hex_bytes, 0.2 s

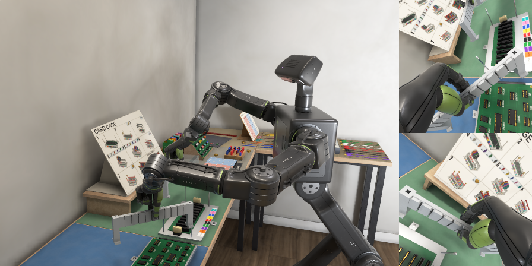R -99 525 1373, 1 100 0, -97 1 25, 6, tips 15 35 124, 25 56 125, 8 57 125, -10 42 56, -19 36 59. L -138 547 1028, -1 100 0, 33 0 -94, 6, tips 16 -34 124, 21 -57 125, 6 -55 125, -10 -40 61, -18 -35 60. Base. Camera 702, 0 26 97, 100 -2 0

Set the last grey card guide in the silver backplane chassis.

A3971B7958007F9835FFF800800800800800800800800800800800800800800800800800800800800800FFF800800800800800800800800800800800800800800800800800800
